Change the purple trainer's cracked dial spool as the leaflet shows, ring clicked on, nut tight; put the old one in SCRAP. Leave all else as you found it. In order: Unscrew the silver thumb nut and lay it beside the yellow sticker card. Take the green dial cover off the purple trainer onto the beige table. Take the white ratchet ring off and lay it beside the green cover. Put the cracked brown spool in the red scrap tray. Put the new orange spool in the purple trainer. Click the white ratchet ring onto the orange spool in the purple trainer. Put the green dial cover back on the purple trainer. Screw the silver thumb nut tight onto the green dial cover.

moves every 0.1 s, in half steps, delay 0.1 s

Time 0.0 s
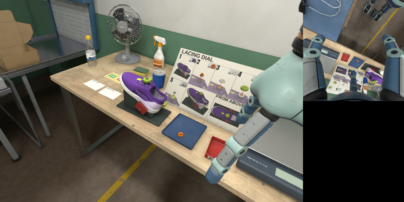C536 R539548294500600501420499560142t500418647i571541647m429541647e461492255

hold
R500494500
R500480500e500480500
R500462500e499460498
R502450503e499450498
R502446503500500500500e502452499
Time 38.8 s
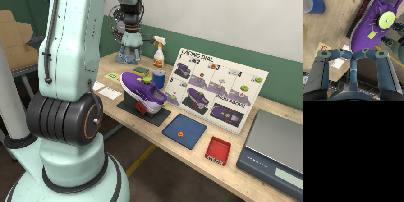C536 R477586450501600500448500414008t500488631i510505632m489506632e466483374

R428512580501482502500
R430526579501484502500
R434544574503486501500i486494490m514490488
R442562567503488501500
R450578558501490502500
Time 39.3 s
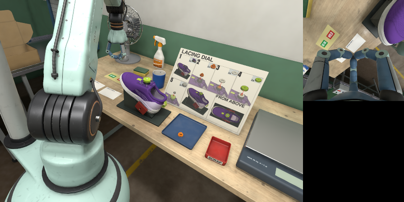C536 R457591472500600499462499407008t500488631i510505632m489506632e459495391

R457590550501492502500
R463596544503492501500
R469598538503494501500
R474596531503496501500
R480594525502496499500
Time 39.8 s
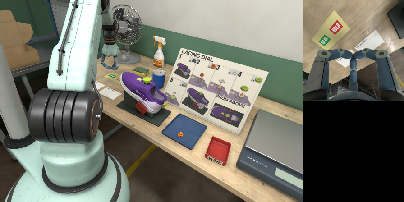C536 R445615485500600499470499405008t500488631i510505632m489506632e453514407

R487584517
R492572511
R496560505
R499548503
R500532500
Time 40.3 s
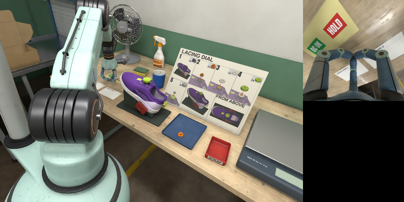C536 R442636489500600499472499404008t500488631i510506632m489506632e450529415

R500522500
hold
hold
R500504500
R500506500
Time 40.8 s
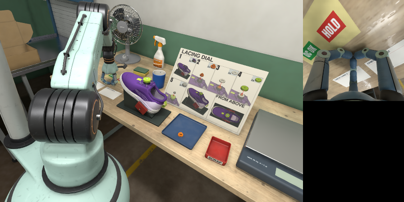C536 R442641489500600500472500404008t500488631i510506632m489506632e450532416

hold
hold
Rt500505497i493496495m508495494
Rt500500501i499500500m501500500
Rt500498500i502501500m498501500
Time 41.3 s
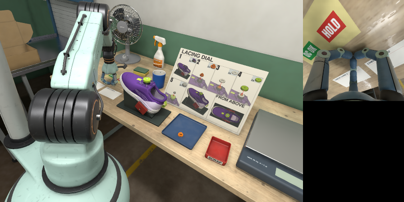C536 R442641489500600500472500404008t500488631i510506632m489506632e450532416

R500506500t500496500i503502500m496502500
Rt500489500i510506500m491505500
Rt500480502i518511501m483510501
Rt500479502i519511500m482511501
Rt500482502i517509500m485510501
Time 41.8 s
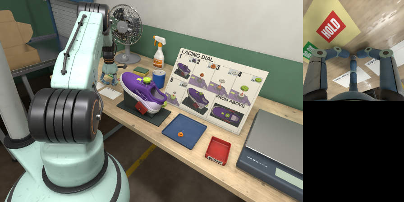C536 R442641489500600500472500404027t500477631i518511631m481510631e450532416

Rt500488502i511506500m490507501
Rt500500502i498499500m502499500
Rt500510500i486492497m512492497
Rt500516497i480488493m519488493
R501494497i484491493m516491493
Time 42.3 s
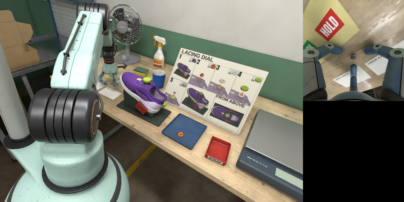C536 R442641489500600501472501404050t500466632i528516631m472516631e450532416

R501474497t500507497i491495497m509495497
R501448497t500493504i511506507m490506507
R504428495t500491504
R512412489
R519402480500502500500
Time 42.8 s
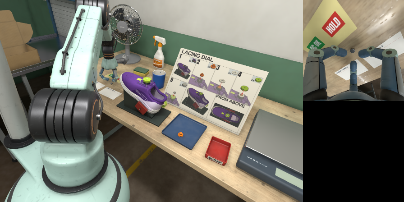C536 R442632489500600500472500404035t500472632i522512631m479512631e451525413

R524398473500506500500m498501500
R529400465498506501500
R534404462498506501500
R540406457498506501500
R545414449497508499500
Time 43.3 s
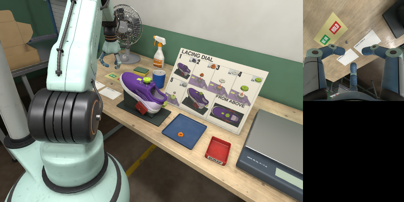C536 R449605481500600501468501405045t500469633i527515633m474515633e455506401

R553424440497512499500
R561444433498514501500
R568462425500514500500
R570480421499516498500
R573490418497518499500
